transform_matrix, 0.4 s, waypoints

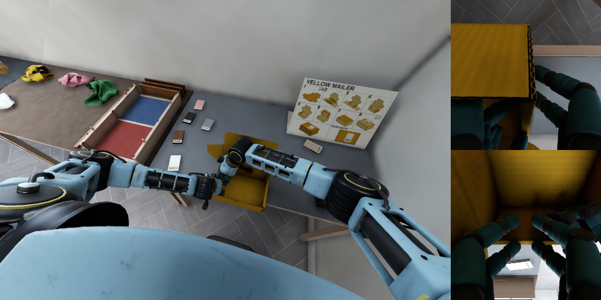R 409 116 892, 0 30 -96, -100 -2 0, 12, tips 19 -14 131, 19 14 131, -19 15 131, -19 -14 130. L 365 139 843, 41 0 -91, -1 100 0, 9, tips 19 12 127, 19 -13 128, -19 -14 129, -19 12 129. Base. Camera 116 19 1549, 52 15 -84, 28 -96 0
right matrix: 0.018 -1.000 -0.003 0.409 -0.955 -0.018 0.296 0.116 -0.296 -0.003 -0.955 0.892; gripper: 0.012; thumb: 0.019 -0.014 0.131; index: 0.019 0.014 0.131; middle: -0.019 0.015 0.131; ring: -0.019 -0.014 0.130
left matrix: -0.913 -0.009 0.408 0.365 -0.008 1.000 0.005 0.139 -0.408 0.001 -0.913 0.843; gripper: 0.009; thumb: 0.019 0.012 0.127; index: 0.019 -0.013 0.128; middle: -0.019 -0.014 0.129; ring: -0.019 0.012 0.129
base: 0.000 0.000 0.000

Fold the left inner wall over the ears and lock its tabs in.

right matrix: 0.013 -1.000 -0.003 0.409 -0.961 -0.014 0.276 0.115 -0.276 -0.001 -0.961 0.882; thumb: 0.019 -0.015 0.131; middle: -0.019 0.012 0.132; ring: -0.019 -0.015 0.132
left matrix: -0.914 -0.009 0.405 0.366 -0.009 1.000 0.004 0.140 -0.405 0.000 -0.914 0.843; gripper: 0.005; thumb: 0.019 0.010 0.126; index: 0.019 -0.012 0.128; middle: -0.019 -0.013 0.128; ring: -0.019 0.009 0.128
